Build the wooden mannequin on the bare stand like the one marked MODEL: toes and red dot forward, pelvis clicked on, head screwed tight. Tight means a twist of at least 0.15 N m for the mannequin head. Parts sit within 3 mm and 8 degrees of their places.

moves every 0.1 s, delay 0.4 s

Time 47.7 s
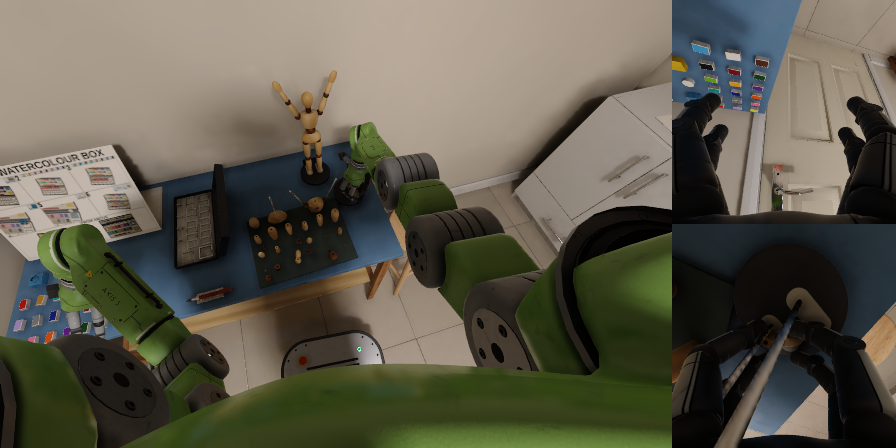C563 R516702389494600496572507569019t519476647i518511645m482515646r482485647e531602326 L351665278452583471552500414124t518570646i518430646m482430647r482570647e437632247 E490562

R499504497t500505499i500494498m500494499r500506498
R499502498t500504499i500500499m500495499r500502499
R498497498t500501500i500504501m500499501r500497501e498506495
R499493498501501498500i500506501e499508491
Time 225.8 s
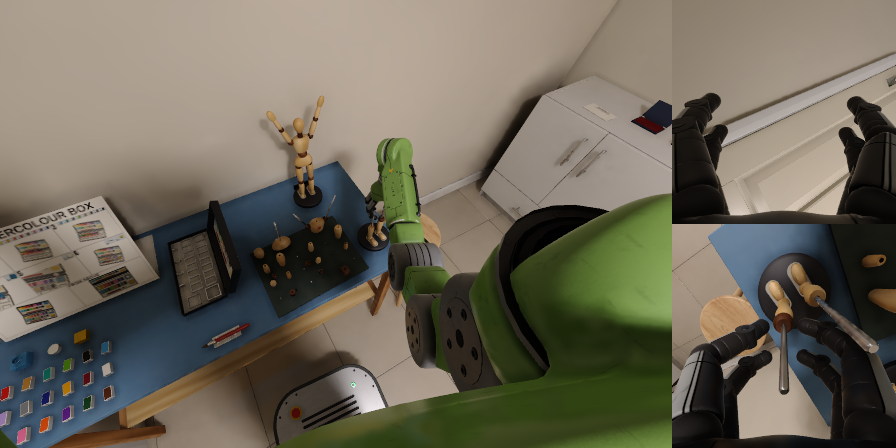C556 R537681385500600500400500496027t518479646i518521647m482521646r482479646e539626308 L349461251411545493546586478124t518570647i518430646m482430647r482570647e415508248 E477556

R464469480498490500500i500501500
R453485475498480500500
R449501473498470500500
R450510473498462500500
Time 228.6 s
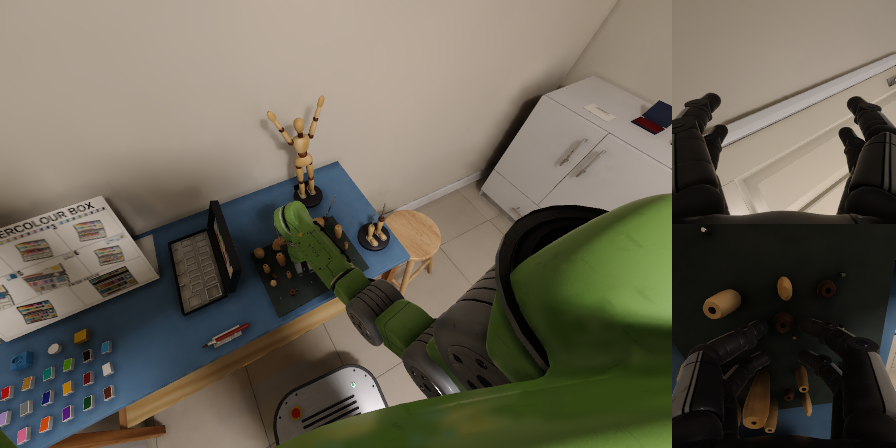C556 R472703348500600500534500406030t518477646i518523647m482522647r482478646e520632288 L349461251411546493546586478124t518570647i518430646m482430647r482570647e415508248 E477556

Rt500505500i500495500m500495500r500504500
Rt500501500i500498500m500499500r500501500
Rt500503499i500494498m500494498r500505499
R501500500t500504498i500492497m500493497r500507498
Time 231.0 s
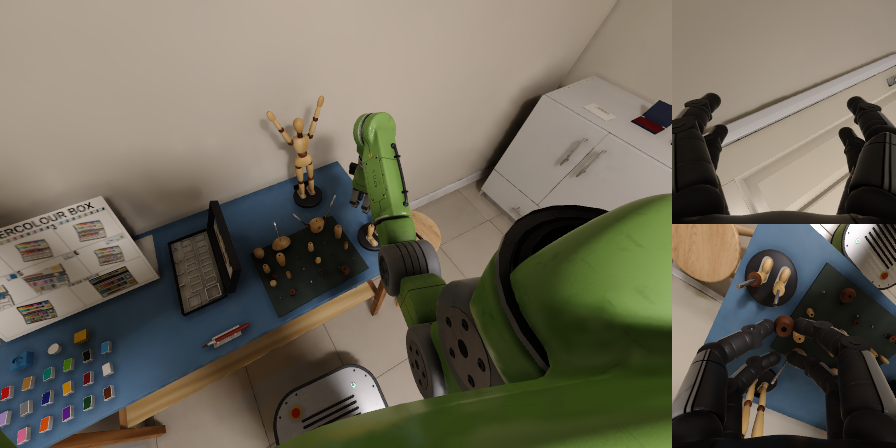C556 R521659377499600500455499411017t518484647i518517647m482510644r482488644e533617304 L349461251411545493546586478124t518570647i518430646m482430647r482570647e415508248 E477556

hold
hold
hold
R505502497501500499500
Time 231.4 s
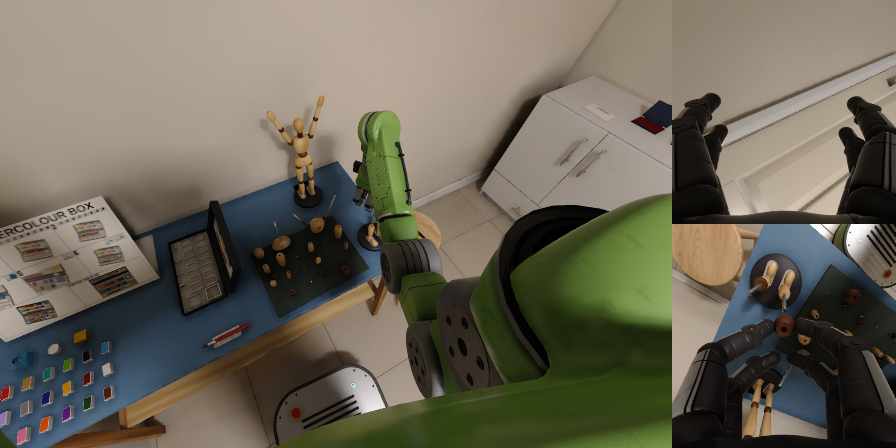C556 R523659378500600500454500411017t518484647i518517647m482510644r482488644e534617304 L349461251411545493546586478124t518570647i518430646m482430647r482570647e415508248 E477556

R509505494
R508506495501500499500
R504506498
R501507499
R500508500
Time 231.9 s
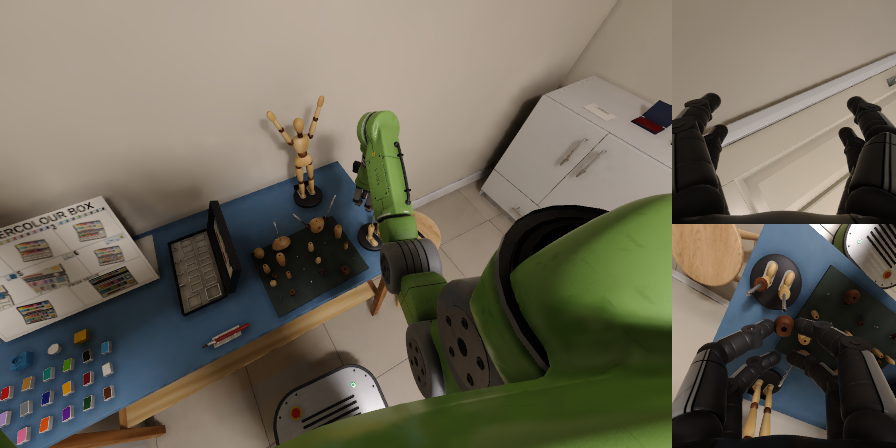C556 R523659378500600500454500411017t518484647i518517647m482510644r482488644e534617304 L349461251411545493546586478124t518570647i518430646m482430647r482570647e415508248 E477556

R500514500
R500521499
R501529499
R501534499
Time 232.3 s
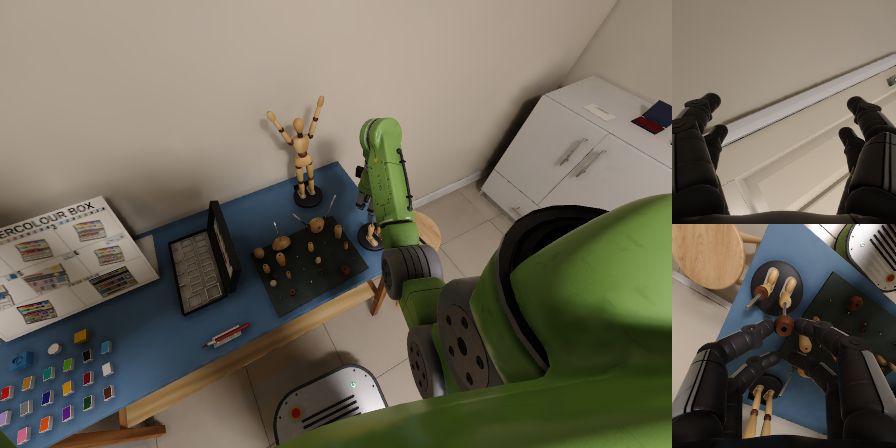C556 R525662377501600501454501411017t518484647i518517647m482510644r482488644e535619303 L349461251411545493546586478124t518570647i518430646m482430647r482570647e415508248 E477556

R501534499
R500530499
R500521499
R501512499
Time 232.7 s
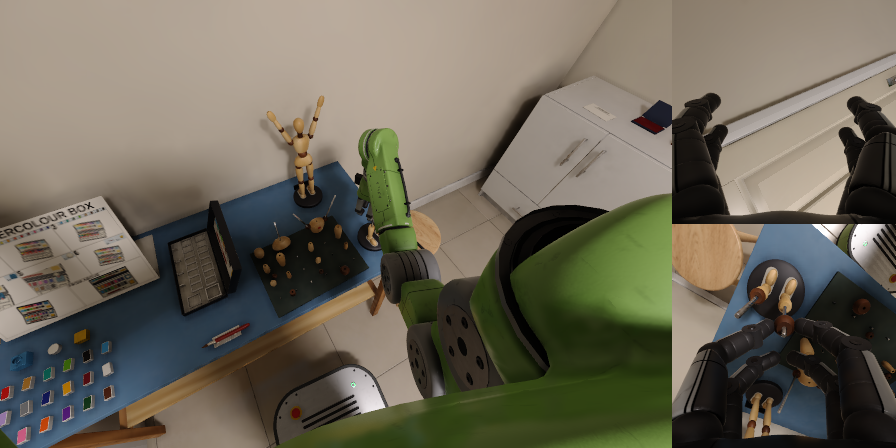C556 R525671377501600501454501411017t518484647i518517647m482510644r482488644e535623302 L349461251411546493546586478124t518570647i518430646m482430647r482570647e415508248 E477556

R501505499
hold
hold
hold
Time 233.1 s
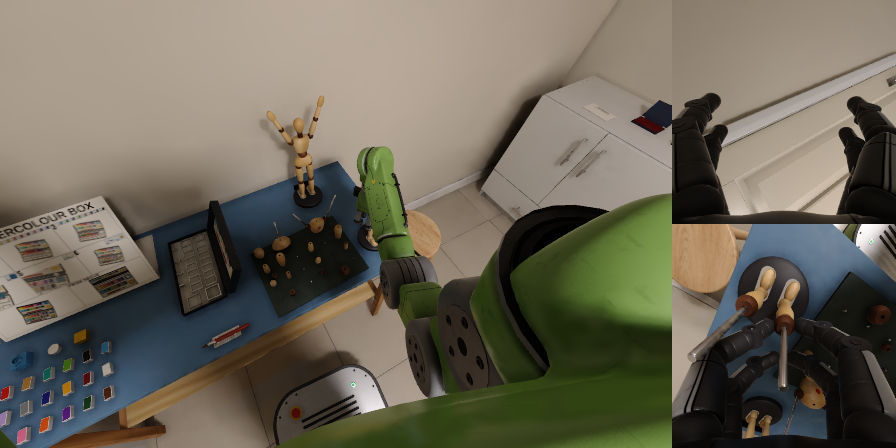C556 R525683377501600500454501411017t518484647i518517647m482510644r482488644e535627300 L349461251411545493546586478124t518570647i518430646m482430647r482570647e415508248 E477556

Rt500503499i500495499
Rt500501500i500498500
Rt500499500i500501500m500501500r500499500
Rt500499500i500501500m500502500r500498500
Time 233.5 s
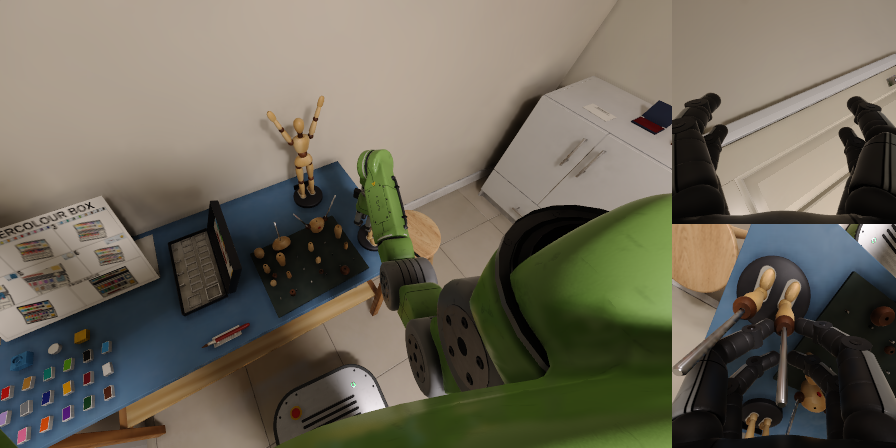C556 R525684377501600501454502411017t518484646i518517646m482510644r482488644e535628300 L349461251411545493546586478124t518570647i518430646m482430647r482570647e415508248 E477556

Rt500498499i500502499m500503500r500497500
Rt500497500i500503500m500503500r500497500
Rt500496500i500504500m500504500r500496500
Ri500502500m500507501r500496501
Rt500498500m500507502r500495502
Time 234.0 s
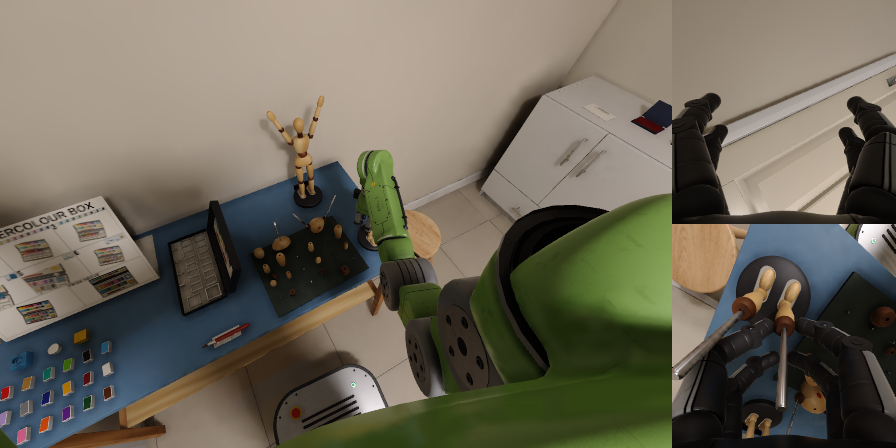C556 R525685377501600501454501411019t518483647i518518647m482510644r482487644e535628300 L349461251411545493546586478124t518570647i518430646m482430647r482570647e415508248 E477556

Rt500499500m500506502r500495502
R500497499t500499500m500504501
R500486499
R501473500
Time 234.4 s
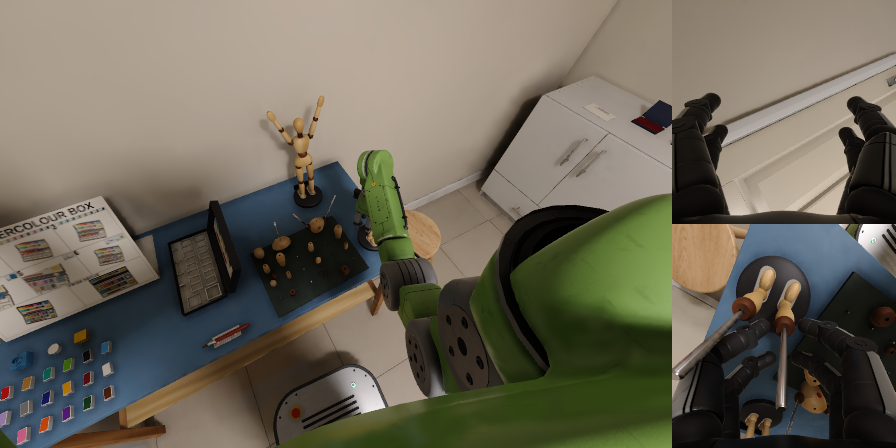C556 R525685377501600501454501411027t518479647i518522647m482516645r482483645e535628300 L349461251411545493546586478124t518570647i518430646m482430647r482570647e415508248 E477556

R501458500
R498451499t500497500i500503500m500504500r500496500
R483458498500497500500t500496500i500505500m500505500r500495500
R468476498500494501500
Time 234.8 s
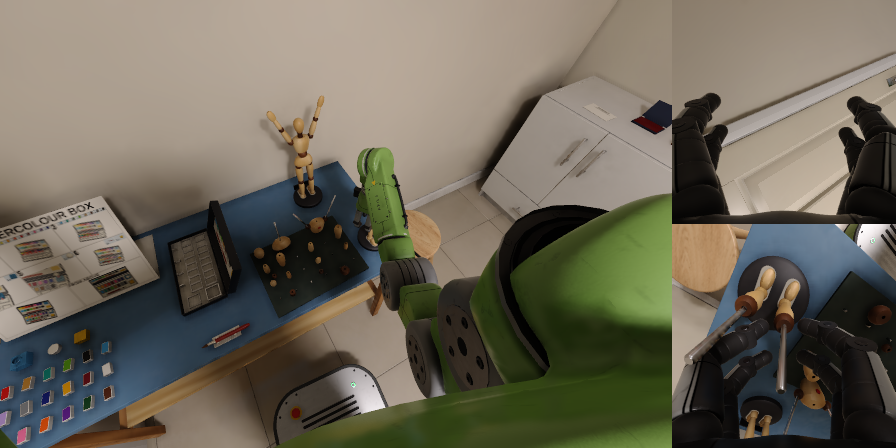C556 R525681377501600501454502411027t518478647i518521646m482521646r482479646e535627300 L349461251411545493546586478124t518570647i518430646m482430647r482570647e415508248 E477556

R459507496500491501500
R459535495500490501500i500501500
R471552495499489501500
R486553498498491501500
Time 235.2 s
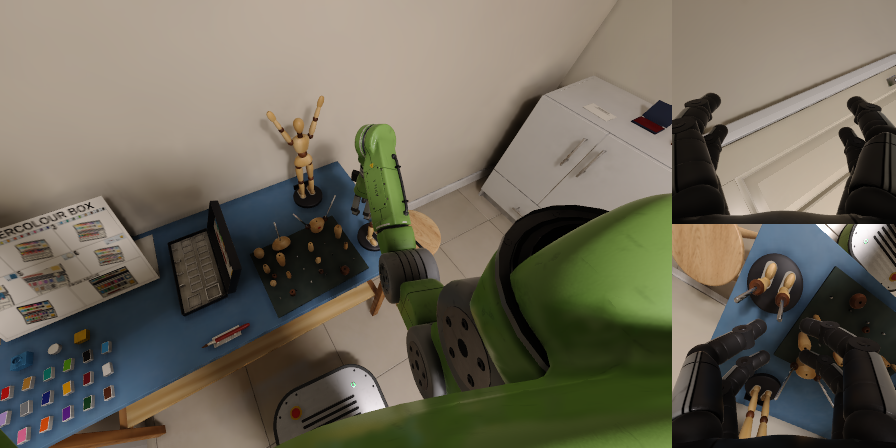C556 R520664377501600502456502410033t518475647i518524646m482525646r482475646e534621302 L349461251411545493546586478124t518570647i518430646m482430647r482570647e415508248 E477556

R496543499499494501500
R500529499
R501515499
hold
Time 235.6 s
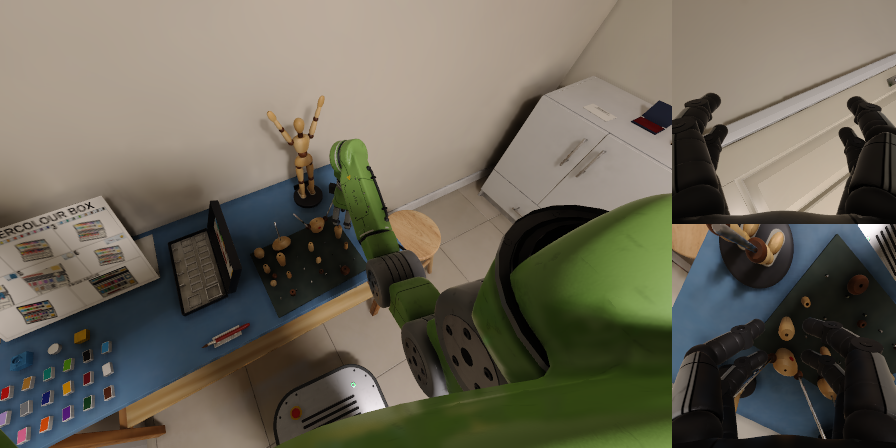C556 R507678375500600500469501405036t518474647i518526646m482526646r482474646e529625302 L349461251411546493546586478124t518570647i518430646m482430647r482570647e415508248 E477556

hold
hold
R500505499
R500511499
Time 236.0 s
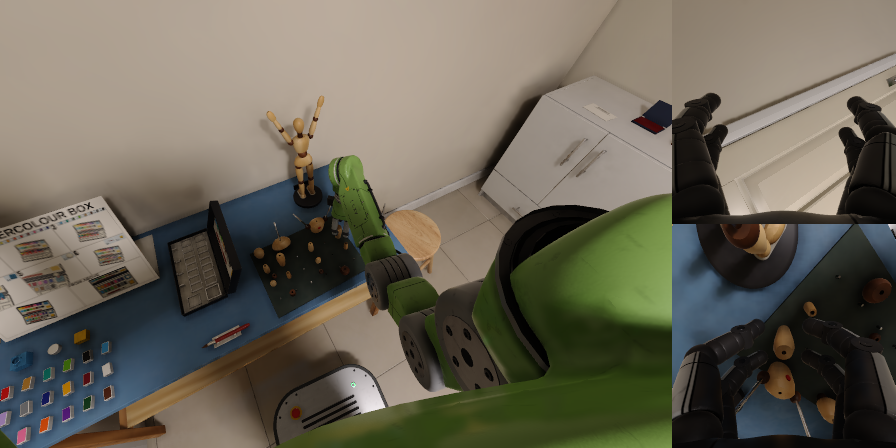C556 R506689375500600500473500404036t518474647i518526646m482526646r482474646e528628301 L349461251411545493546586478124t518570647i518430646m482430647r482570647e415508248 E477556

R500513500
R500511500
R500508499
R500506499t500503500i500498500m500498500r500502500
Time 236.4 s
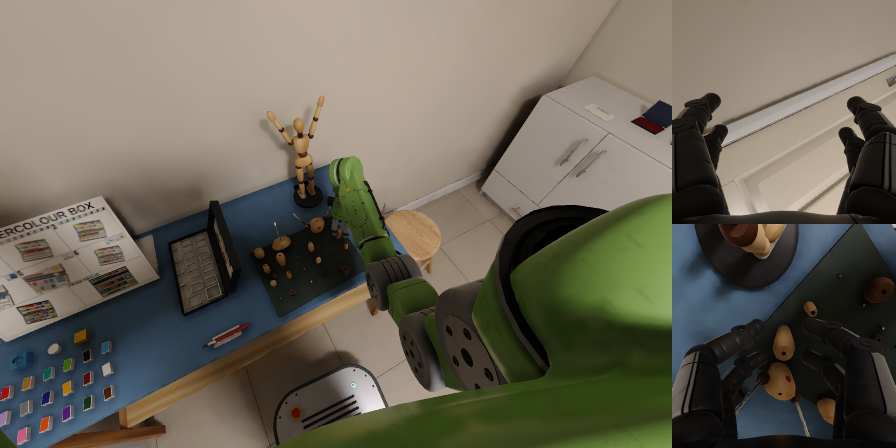C556 R506690375500600500472500404036t518474647i518526646m482526646r482474646e529628301 L349461251411546493546586478124t518570647i518430646m482430647r482570647e415508248 E477556

Rt500505500i500492500m500493500r500508500
R501500499t500505500i500490500m500490500r500510500
Rt500505500i500495500m500496500r500504500
Rt500505500i500496500m500496500r500504500
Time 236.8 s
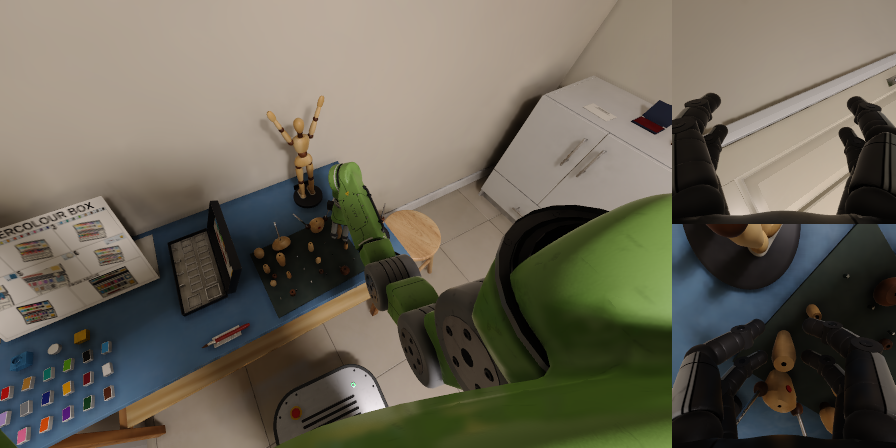C556 R505695375500600500473500404036t518474647i518526646m482526646r482474646e528629301 L349461251411545493546586478124t518570647i518430646m482430647r482570647e415508248 E477556

Rt500501499i500498499m500498499r500503499
Rt500503498i500493497m500492497r500509497
Rt500507497i500487495m500486495r500514495
Rt500509497i500486495m500483494r500517494
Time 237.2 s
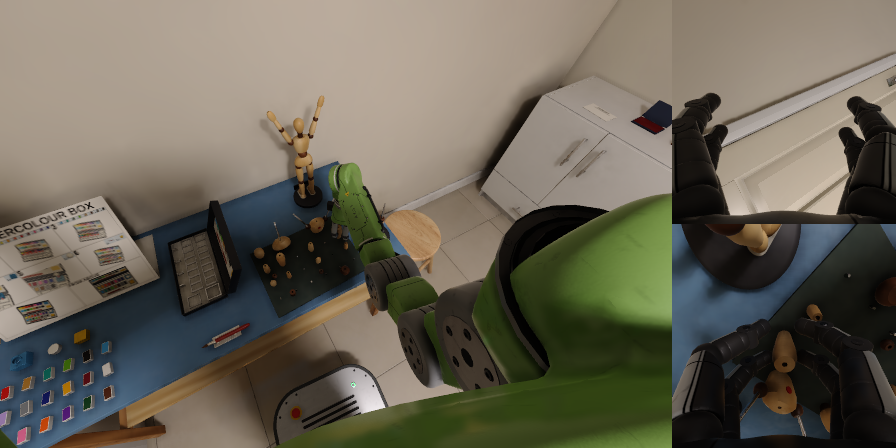C556 R505695375499600500472500404022t518480647i518518647m482520647r482480647e528629301 L349461251411545493546586478124t518570647i518430646m482430647r482570647e415508248 E477556

Rr500517494
Ri500495498
hold
hold
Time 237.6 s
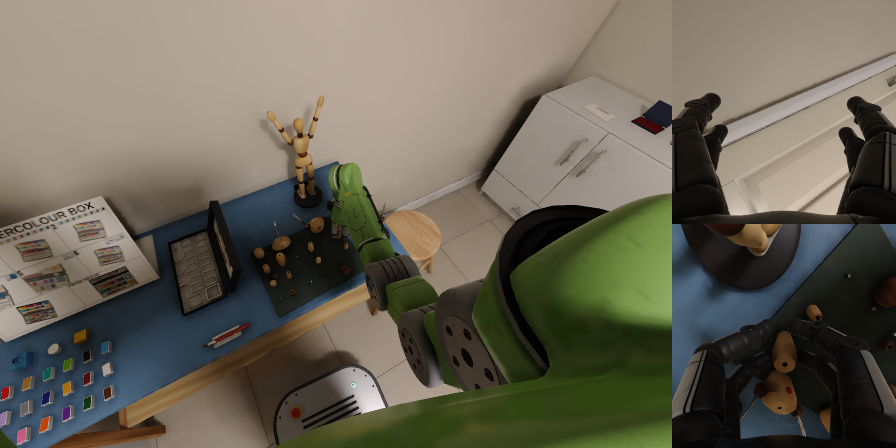C556 R505695375499600500472500404008t518486644i518510643m482519646r482482646e528629301 L349461251411545493546586478124t518570647i518430646m482430647r482570647e415508248 E477556

R501495499
R501490499i500499500
R502481500r500516494
R505471501499501499500
R511458504499503499500
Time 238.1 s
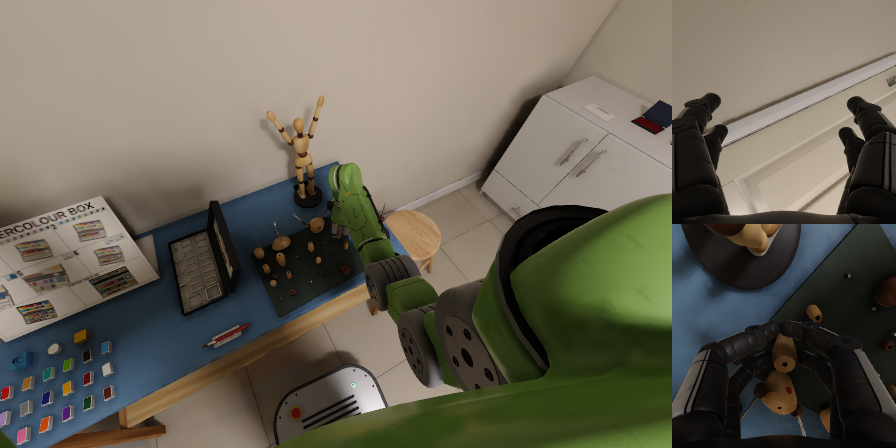C556 R505695375500600500472500404000t518490643i518504641m482519646r482482646e528629301 L349461251411545493546586478124t518570647i518430646m482430647r482570647e415508248 E477556

R518448506498506500500
R526442510498507500500
R531441512498507500500
R536444512499507499500
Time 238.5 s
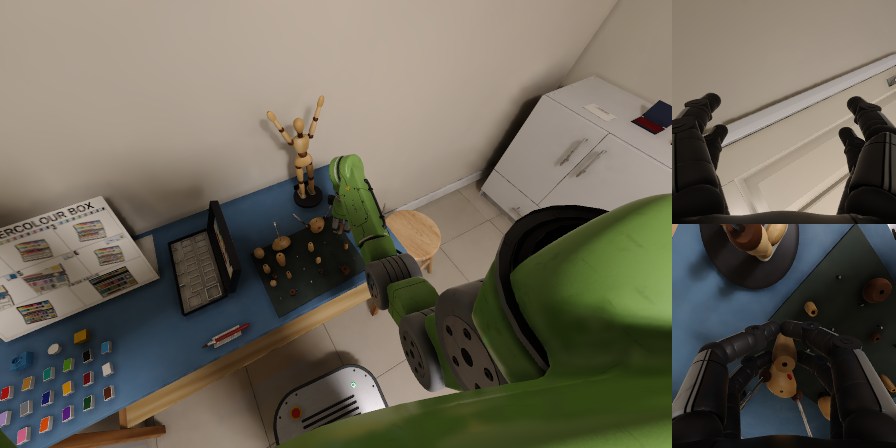C556 R507686376500600500472500404000t518490643i518504642m482519646r482482646e529628302 L349461251411545493546586478124t518570647i518430646m482430647r482570647e415508248 E477556

R540447509500507499500
R543454502501507500500
R543462496501506500500
R533476494500504500500
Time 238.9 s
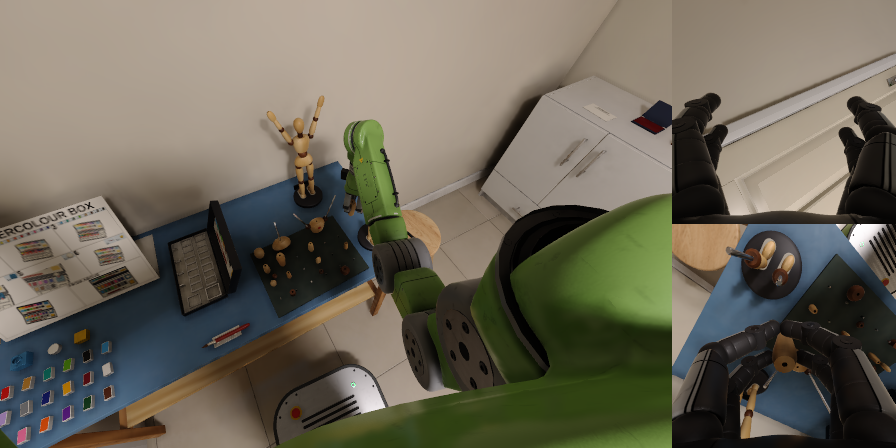C556 R517663380500600499463499407000t518490643i518504642m482519646r482482646e531620306 L349461251411545493546586478124t518570647i518430646m482430647r482570647e415508248 E477556

R521488495
R510496497
hold
hold
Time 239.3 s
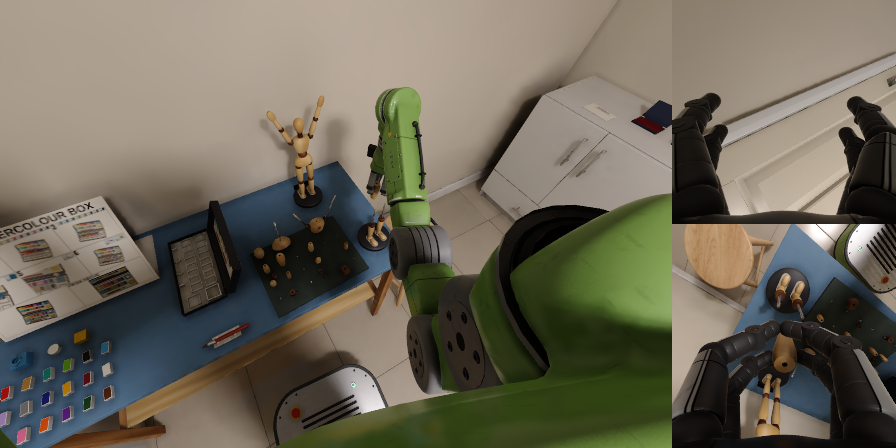C556 R534646381500600501455500411000t518490643i518504642m482519646r482482646e537610308 L349461251411545493546586478124t518570647i518430646m482430647r482570647e415508248 E477556

hold
hold
hold
hold
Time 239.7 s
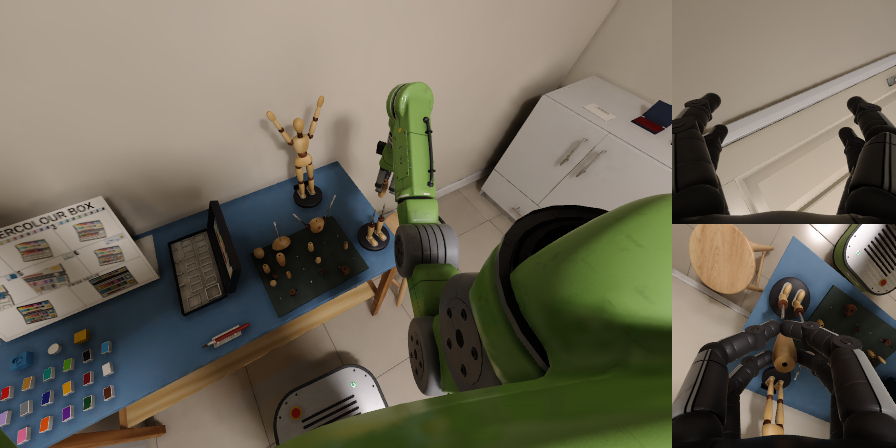C556 R537644380500600500454500411000t518490643i518504642m482519646r482482646e539607307 L349461251411545493546586478124t518570647i518430646m482430647r482570647e415508248 E477556

hold
R501499499
hold
hold
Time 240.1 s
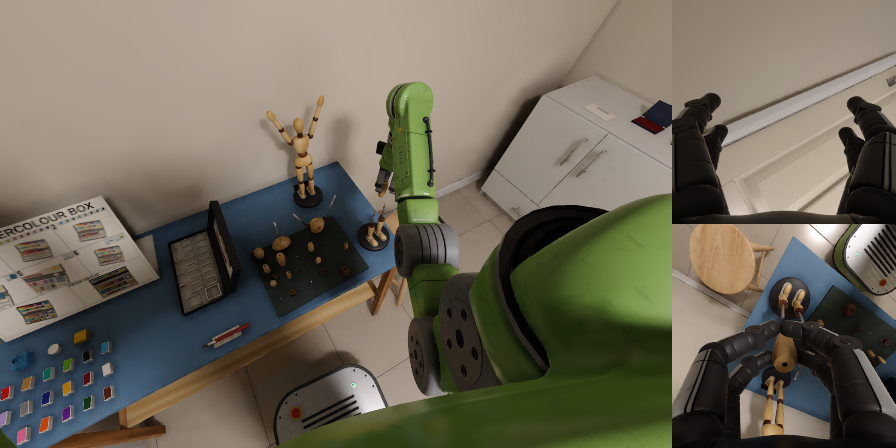C556 R537644380500600500454500411000t518490643i518504642m482519646r482482646e539607307 L349461251411545493546586478124t518570647i518430646m482430647r482570647e415508248 E477556

hold
R506508496499500499500
R510516494499500497500e501506497
R510517495499500497500e501505497
R506512497e500502498
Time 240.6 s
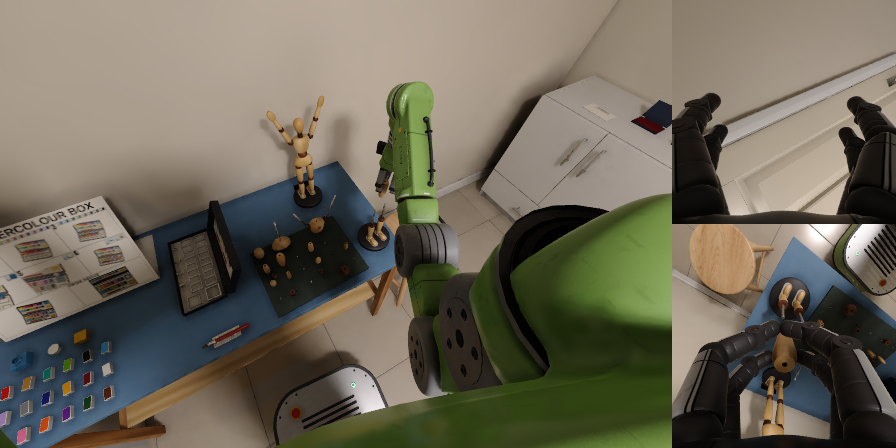C556 R537644380500600500454500411000t518490643i518504642m482519646r482482646e539607307 L349461251411545493546586478124t518570647i518430646m482430647r482570647e415508248 E477556

R503509499e500502499
R500508499e499502500
R500508499
R500510499500500500500
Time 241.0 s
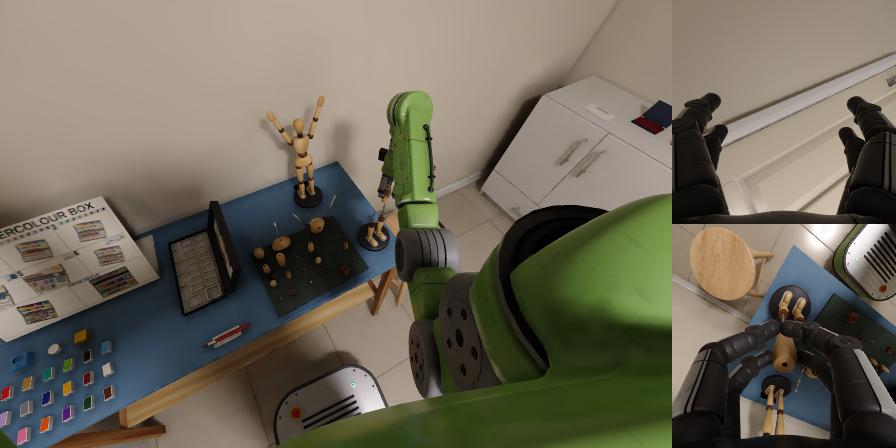C556 R540649379503600498454500411000t518490643i518504642m482519646r482482646e540609306 L349461251411545493546586478124t518570647i518430646m482430647r482570647e415508248 E477556

R501518499
R500527499
R500533499
R500531499
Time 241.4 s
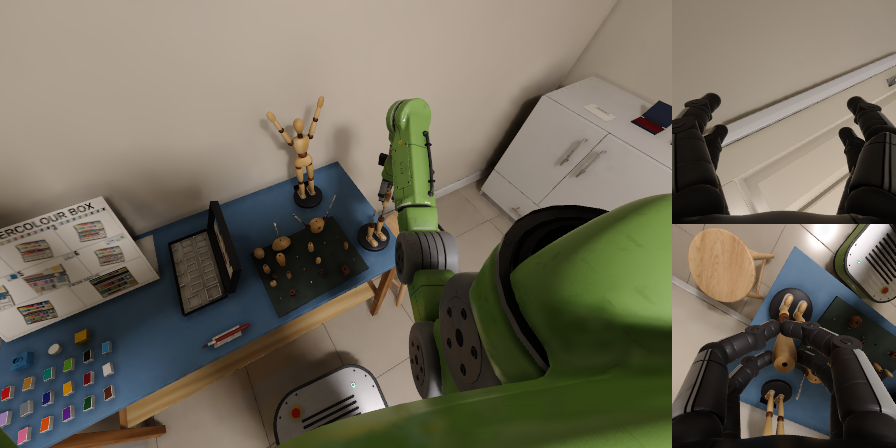C556 R540653379503600498454500411000t518490643i518504642m482519646r482482646e540610305 L349461251411545493546586478124t518570647i518430646m482430647r482570647e415508248 E477556

R501523499
R501514499
hold
hold
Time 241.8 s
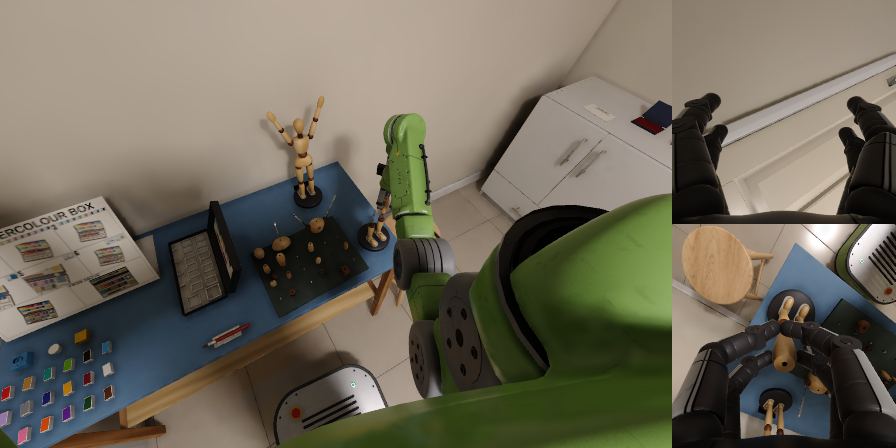C556 R540664379503600498454499411000t518490643i518504642m482518646r482482646e540616304 L349461251411545493546586478124t518570647i518430646m482430647r482570647e415508248 E477556

hold
hold
Rm500485495
Rt500497501i500504501m500490497r500511496
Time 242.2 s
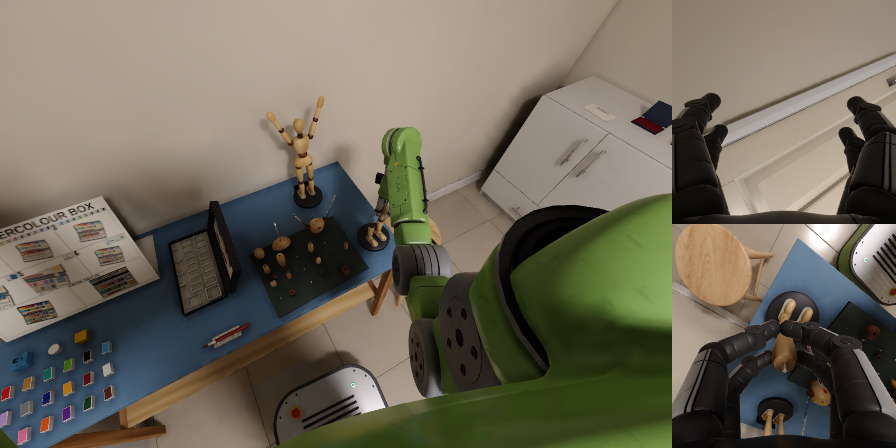C556 R540671379503600498454500411000t518490643i518504642m482518646r482482646e540620304 L349461251411545493546586478124t518570647i518430646m482430647r482570647e415508248 E477556

Rt500490503i500514504m500499500r500501499
Rt500486503i500520504m500506500r500494500
Ri500517504m500507501r500493501
Rt500493501i500511502m500507500r500493500
Rm500503500r500496500
Rm500501500r500499500
